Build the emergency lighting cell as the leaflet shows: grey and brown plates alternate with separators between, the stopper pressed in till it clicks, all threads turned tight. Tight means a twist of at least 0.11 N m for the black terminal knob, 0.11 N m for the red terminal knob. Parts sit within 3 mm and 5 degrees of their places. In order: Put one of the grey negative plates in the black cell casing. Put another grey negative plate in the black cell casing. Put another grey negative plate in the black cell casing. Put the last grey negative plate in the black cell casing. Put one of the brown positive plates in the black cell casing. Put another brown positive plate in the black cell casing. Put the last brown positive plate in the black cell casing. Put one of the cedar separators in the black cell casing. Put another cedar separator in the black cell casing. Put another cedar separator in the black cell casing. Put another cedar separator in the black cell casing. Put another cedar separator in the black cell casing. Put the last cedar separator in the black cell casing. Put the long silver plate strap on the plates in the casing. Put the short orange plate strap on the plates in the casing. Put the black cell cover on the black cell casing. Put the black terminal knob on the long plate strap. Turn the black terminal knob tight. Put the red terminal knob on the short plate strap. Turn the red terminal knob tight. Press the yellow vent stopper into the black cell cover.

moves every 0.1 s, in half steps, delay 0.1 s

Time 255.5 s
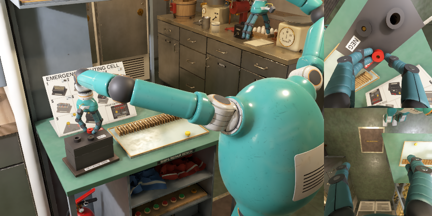C527 R610598635500600500417500445126t500425646i512574647m488574647e674577619 L424679556500600500401500516024t500521646i512481647m488480647e470609499

Li500505500m500505500
Li500500499m500505500
L500502500500506500500m500505500
L500502500500532500500t500495499i500505499m500503499
L500502500500562500500t500485495i500512496m500510496
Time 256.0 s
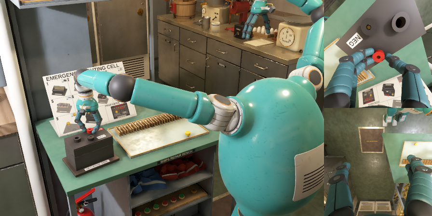C527 R610598635500600500417500444126t500425646i512574647m488574647e674577619 L424679556500600500400500510022t500524646i512483646m488486647e470608499

L500502500500588500500t500477490i500519493m500516492
L501502502500604500500t500476489i500521491m500518491
L502502504500610500500t500482493i500517494m500514494
L501500502500610500500t500484494i500515495m500512495e500500500
L501500502502610499500t500482493i500517494m500514495
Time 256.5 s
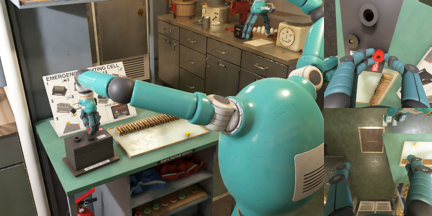C527 R610598634500600500417500444126t500425646i512574647m488574647e674577619 L424679556500600500439500579016t500520645i512485646m488488646e469610498

L502502504501610497500t500483493i500516494m500513495
L502502504499610498500
L503502503502612499500t500480492i500518493m500515494
L503502503502612499500t500478490i500520491m500517492
L506502504501610497500t500477490i500521491e501500497
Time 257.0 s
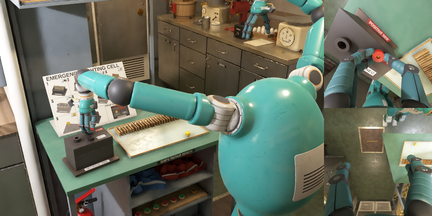C527 R610598634500600500417500444126t500425646i512574647m488574647e674577619 L424679556500600500536501593016t500520645i512485646m488488646e469612498

L506502504501598497500m500518492
L506502504501584497500
L506502504501572497500
L506502504501566497500
L507502506499564498500
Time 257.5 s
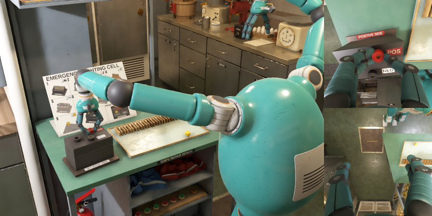C527 R610598634500600500417500444126t500425646i512574647m488574647e674577619 L424679556499600500594501535016t500519645i512485646m488488646e469612497

L507502506499558498500
L507502506501536497500
L507502506501514497500
hold
hold
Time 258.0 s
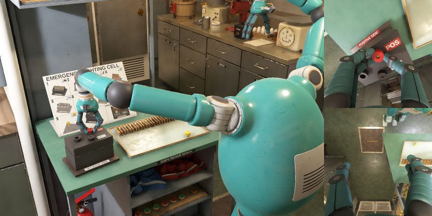C527 R610598634500600500417500444126t500425646i512574647m488574647e674577619 L424679556499600500600501497016t500519645i512485646m488488646e469613497

L509488505499524498500t500477489i500523490m500519491
L511476506499540498500
L510476507501530497500t500477489i500524489
Li500525488
L508484508502506499500
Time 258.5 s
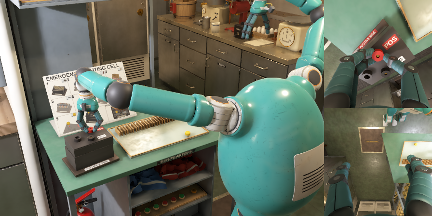C527 R610598634500600500417500444126t500425646i512574647m488574647e674577619 L424677555500600499598500479016t500519645i512484647m488488646e469613496

hold
L507486510502502499500
Lt500482493i500520492m500514494
Lt500494498i500507498m500505498
Lt500501500i500499500m500499500
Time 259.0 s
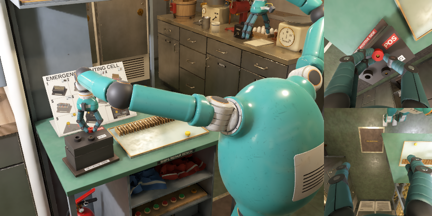C527 R610598634500600500417500444126t500425646i512574647m488574647e674577619 L425677555500600499598500478016t500519645i512484647m488488646e469613496

Lt500502500i500498500m500498500
Lt500503499i500498499m500498499
Lt500505500i500497499m500498499
Li500494500m500492499
Lt500502501i500495500m500491499
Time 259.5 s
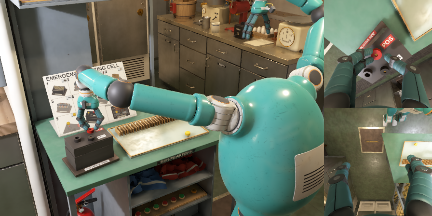C527 R610598635500600500417500445126t500425646i512574647m488574647e674577619 L425675556500600500597500477025t500523645i512480647m488482647e469613496

Li500497500m500491500
Lm500497500
L500496500
L500484500m500502500e503490501
L503474501e504486500
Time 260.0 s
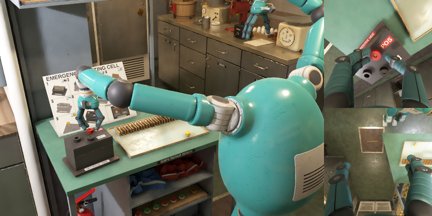C527 R610598635500600500417500444126t500425646i512574647m488574647e674577619 L425675556500600500597500477032t500525645i512476647m488475646e469613496

L518474505500504500500e505486496
L539484513500506500500
L565498524500510500500
L586506532500514500500
L599508535500518500500
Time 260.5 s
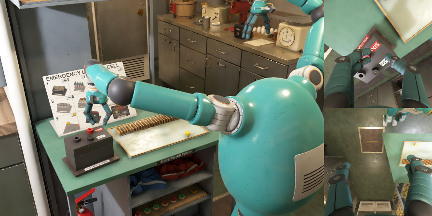C527 R610598635500600500417500445126t500425646i512574647m488574647e674577619 L436671560500600500596500471032t500525645i512476647m488476646e470610495

L603508535500518500500
L603508535499518498500
L603510535499518498500e502488519
L604510537501518497500
L603508535501516497500
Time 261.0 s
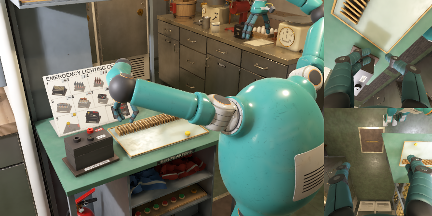C527 R610598635500600500417500444126t500425646i512574647m488574647e674577619 L464674570499600500589500455032t500525645i512476647m488476646e470608496

L601508536502516499500
L601510536500518500500
L604510537499518498500e507488560
L602510538499518498500e510484563
L601510536499518498500
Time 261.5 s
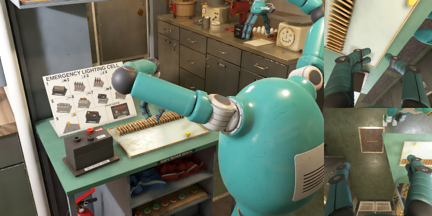C527 R610598634500600500417500445126t500425646i512574647m488574647e674577619 L492676580499600500581500441032t500525645i512476647m488476646e471606508

L603512535499518498500
L603508535502518499500
L600510534502516499500
L590520530502516499500e530498577
L573534527500516500500e528506568
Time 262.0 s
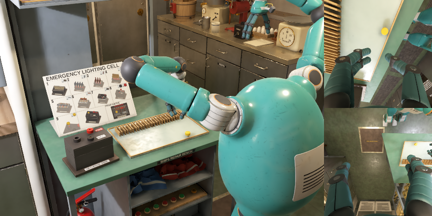C527 R610598635500600500417500444126t500425646i512574647m488574647e674577619 L520679590500600500570500429032t500525645i512476647m488476646e476604529

L552554519499510498500e521522556
L532566512
L515570504
L504558500
L500538500
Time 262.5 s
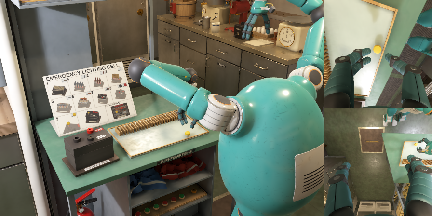C527 R610598635500600500417500445126t500425646i512574647m488574647e674577619 L530695594500600499566499425032t500525645i512476647m488476646e481610544

L499518498
L500506500
hold
hold
hold
hold
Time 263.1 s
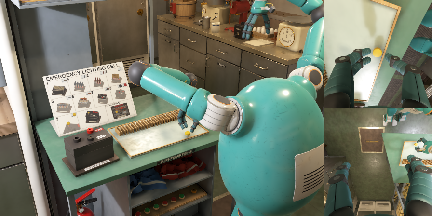C527 R610598635500600500417500444126t500425646i512574647m488574647e674577619 L530699594500600500566500425032t500525645i512476647m488476646e481613545

L499510498
L499520498
L499524498
L500522500t500496500i500505500m500503500
L500514500t500495500m500504500
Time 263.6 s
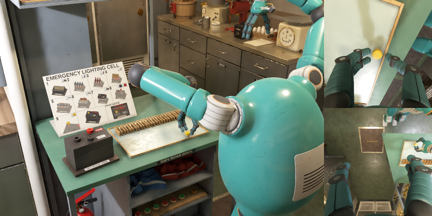C527 R610598635500600500417500445126t500425646i512574647m488574647e674577619 L530703593500600500566500425031t500525645i512476647m488476646e481615546

L500506500t500495500i500505500m500504500
Lt500495500i500506500m500504500
Lt500495500i500505500m500504500
Lt500495500i500506500m500504500
Lt500500499i500501500m500504501
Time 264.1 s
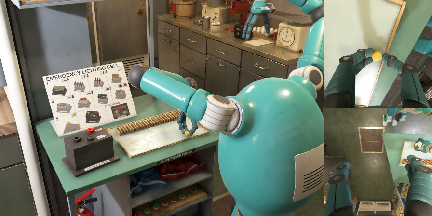C527 R610598635500600500417500444126t500425646i512574647m488574647e674577619 L530704594500600500566500425018t500518646i512483647m488481646e481617546

Lt500497499i500503499m500501500
L500500500t500491497i500507497m500505498
L500494500t500486495i500510496m500508496
L500486500i500510496m500509496
L500480500t500487495i500511496m500510497
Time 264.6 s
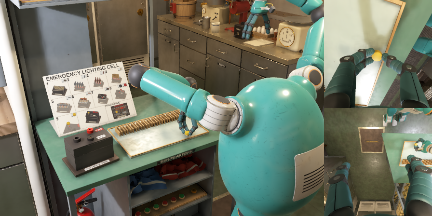C527 R610598635500600500417500445126t500425646i512574647m488574647e674577619 L530703594500600500566500425016t500516645i512484647m488483646e481616546

L500478500m500509497
L500484500e504484498
hold
hold
hold
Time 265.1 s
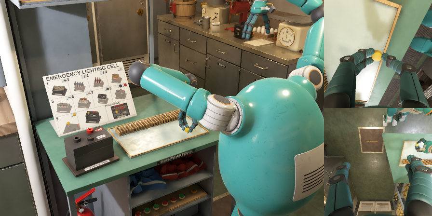C527 R610598635500600500417500444126t500425646i512574647m488574647e674577619 L530700593500600500566500425015t500516645i512485647m488483646e481613545

L500484500
L501462502
L499430503
L497408499
L489400496
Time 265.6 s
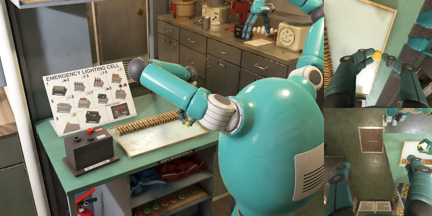C527 R610598635500600500417500444126t500425646i512574647m488574647e674577619 L530689594500600500566500425015t500516645i512485647m488483646e481609543

L476406491500496500500e497454458
L454430481500476500500e488464444
L432458469498454501500e480480430
L412480460498442501500e473496420
L402494456498440501500e473504414
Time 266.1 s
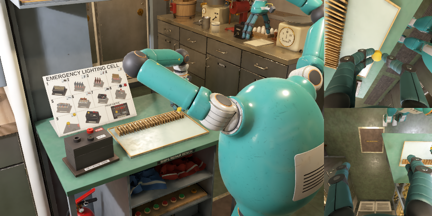C527 R610598635500600500417500444126t500425646i512574647m488574647e674577619 L518669588500600500581500442015t500516645i512485647m488483646e478599529

L398504453498440501500e475510415
L397498454501440502500e484506415
L397500454499440503500
L398498453499442503500
L398500453500442500500
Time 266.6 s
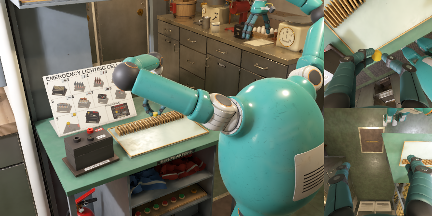C527 R610598635500600500417500445126t500425646i512574647m488574647e674577619 L490669575500600500600500495015t500516645i512485647m488483646e473601506

L397500454500440500500
L397498454499440503500
L399498455499442503500
L399498455499442503500e504502465
L397500454498440501500
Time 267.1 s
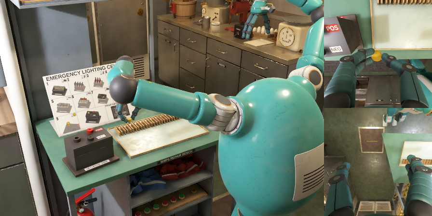C527 R610598635500600500417500445126t500425646i512574647m488574647e674577619 L462669562500600500587500549015t500516645i512485647m488483646e472606490

L397498454500440500500
L398500453499442503500
L398498453499442503500
L399498455499440503500
L399500455499442503500
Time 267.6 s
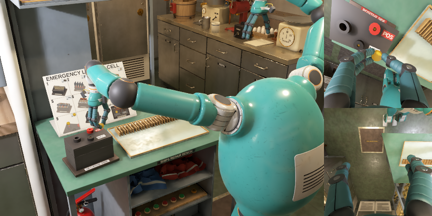C527 R610598635500600500417500445126t500425646i512574647m488574647e674577619 L434669549501600500547500588015t500516645i512485647m488483646e472608486

L404500457499446503500
L426500467501458502500
L451502478501470502500e494500522
L474504490
L490504498499496503500
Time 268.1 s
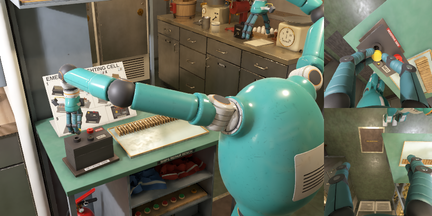C527 R610598634500600500417500444126t500425646i512574647m488574647e674577619 L414669540500600500509500600015t500516645i512485647m488483646e470610491

L500506500
hold
hold
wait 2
L498508501
L496518500
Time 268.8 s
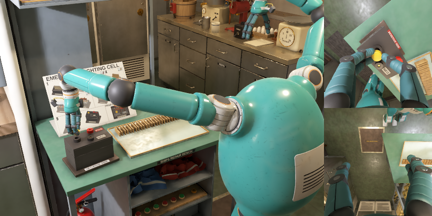C527 R610598635500600500417500444126t500425646i512574647m488574647e674577619 L414670540500600500508500600015t500516645i512485647m488483646e470610492

L497520499
L500516500
L500512500
L500510500
L500506500
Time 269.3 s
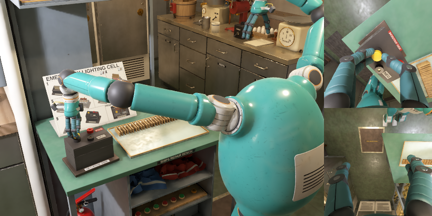C527 R610598635500600500417500444126t500425646i512574647m488574647e674577619 L413674540500600500509500600015t500516645i512485647m488483646e470611492

hold
hold
L499504498t500484493i500513495m500513495
L499506498t500474486i500521491m500521491
L499510498t500467480i500527487m500527487
L499516498t500467480i500527487m500527487
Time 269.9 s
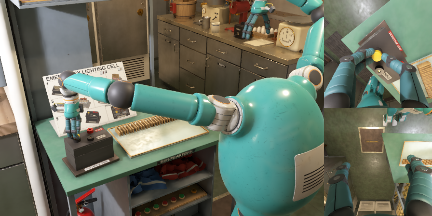C527 R610598635500600500417500444126t500425646i512574647m488574647e674577619 L413675540499600500509500600014t500515645i512485646m488483646e470611492

L499520498i500527487
L499524498499500498500m500527487
L499530498i500527487m500526488
L499534498
hold
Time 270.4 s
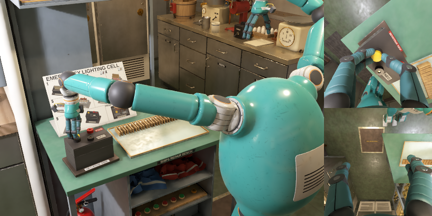C527 R611598635500600500417500444126t500425646i512574647m488574647e674576619 L413676540499600500508500600013t500515644i512486645m488484645e470612492

hold
hold
hold
L499524498
L499516498
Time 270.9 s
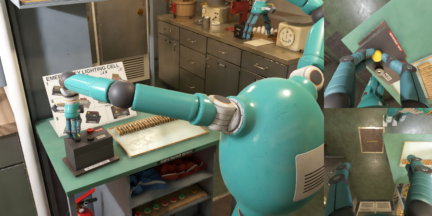C527 R611599635500600500417500444126t500425646i512574647m488574647e674577619 L413676540499600500508500600013t500515644i512486645m488484645e470612492

L499508498
L499502498
L499498498
L499496498
hold
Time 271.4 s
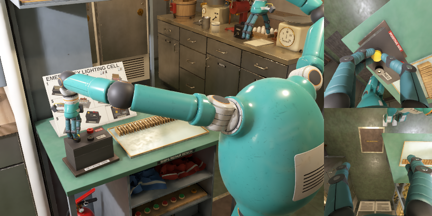C527 R610598635500600500417500445126t500425646i512574647m488574647e674577619 L413676540500600499508501600013t500515644i512486646m488483646e470612492

L500496500
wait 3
L500500500
L500502500t500474487i500521491m500520492
Lt500491497i500507498m500507498
Lt500501500i500499500m500499500
Lt500502500i500498500m500498500
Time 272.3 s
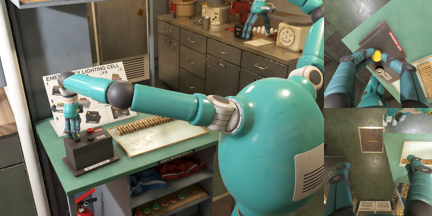C527 R610598634500600500417500444126t500425646i512574647m488574647e674577619 L413675540500600500508500600015t500516645i512485646m488483646e470612492

Lt500503500i500497500m500497500
Lt500503499i500497499m500496499
Lt500509500i500491500m500491500
Li500491500m500493500
Li500494501m500496501
hold
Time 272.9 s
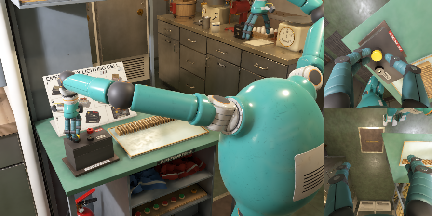C527 R610598635500600500417500444126t500425646i512574647m488574647e674577619 L413675540500600500508500600034t500525645i512475646m488474646e470612492

L500500500
L500486500
L501468502
L506440499
L514420498t500505500i500496500m500496500
L537418495t500512500i500488500m500488500
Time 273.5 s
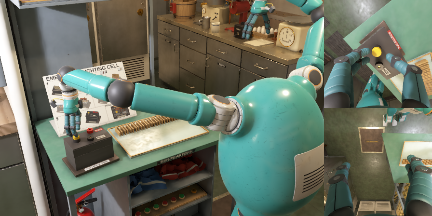C527 R610598635500600500417500445126t500425646i512574647m488574647e674577619 L414668540500600500509500600036t500527645i512474647m488474647e470610492

L560432491
L559450489
L547466492
L527482497
L513492499
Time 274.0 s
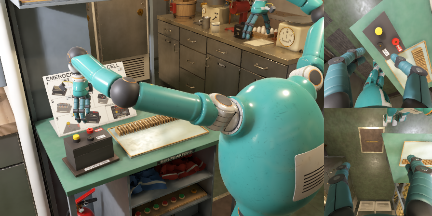C527 R610598634500600500417500444126t500425646i512574647m488574647e674577619 L426652538499600500508500600059t500538645i512463647m488462647e474606482

hold
hold
L500500500
hold
hold
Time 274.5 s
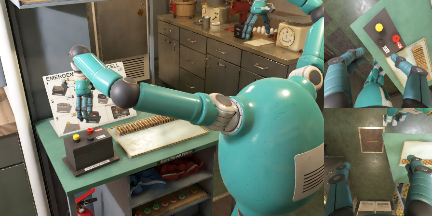C527 R610598635500600500417500444126t500425646i512574647m488574647e674577619 L428651538500600500509500600059t500539645i512462647m488462647e474605481

hold
hold
hold
hold
hold
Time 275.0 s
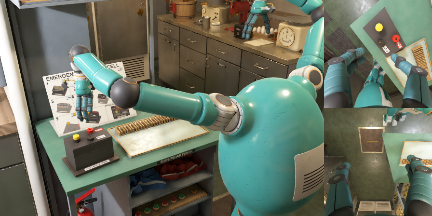C527 R610598635500600500417500444126t500425646i512574647m488574647e674577619 L428651538500600500508500600059t500539645i512462647m488462647e474605481

done
